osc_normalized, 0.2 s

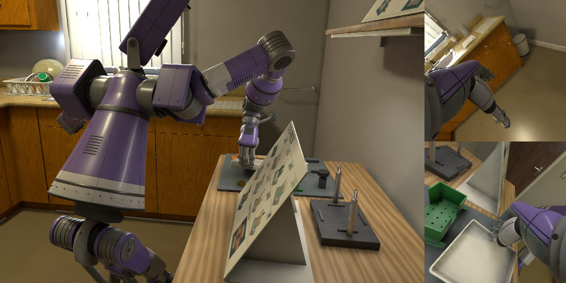R 257 -361 931, -1 0 -100, -99 -12 1, 0, tips 16 40 124, 22 53 125, 4 52 125, -12 50 121. L 463 227 1007, 0 0 -100, -100 0 0, 96, tips 15 12 123, 21 -106 124, 4 -106 125, -13 -107 122. Base. Camera -851 -656 1356, 89 36 -29, 38 -93 2

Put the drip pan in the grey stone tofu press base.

[0.000, 0.001, 0.048, 0.002, -0.005, 0.001, 1.00, 0.000, 0.009, -0.005, -0.001, -0.010, -0.004, -0.001, -0.006, -0.001, 0.000, 0.000, 0.000, 0.000, 0.000, 0.000, 0.000, 0.000, 0.000, -1.00, 0.000, 0.000, 0.000, 0.000, 0.000, 0.000, 0.000, 0.000, 0.000, 0.000, 0.000, 0.000, 0.000, 0.000, 0.000]
